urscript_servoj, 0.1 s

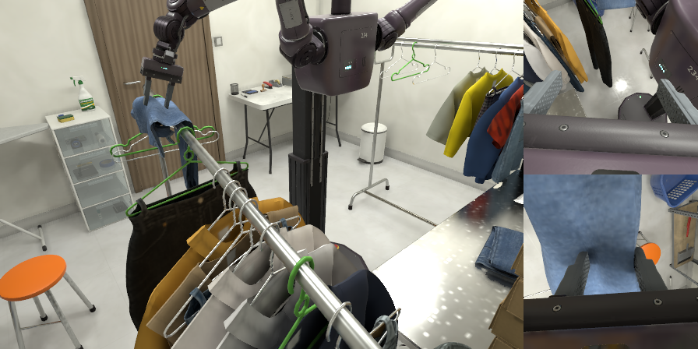R joints 151 29 64 103 49 27 -64, -7 -715 1337, -7 -35 -94, -16 -92 35, 50. L joints 146 46 -100 98 -38 81 -95, 344 30 1608, -32 -70 -64, -87 48 -10, 110. Torso joints 937. Camera 994 -1032 1603, -73 50 -46, 58 81 -6
servoj([2.6334, 0.5034, 1.1128, 1.7909, 0.8572, 0.4784, -1.1175]) # right
rq_move(140) # right
servoj([2.5413, 0.8058, -1.7390, 1.7100, -0.6545, 1.4055, -1.6599]) # left
rq_move(0) # left
set_torso([0.937])

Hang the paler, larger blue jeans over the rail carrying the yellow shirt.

servoj([2.6453, 0.5114, 1.1105, 1.7823, 0.8581, 0.4728, -1.1162]) # right
rq_move(122) # right
servoj([2.5409, 0.8052, -1.7378, 1.7102, -0.6544, 1.4050, -1.6589]) # left
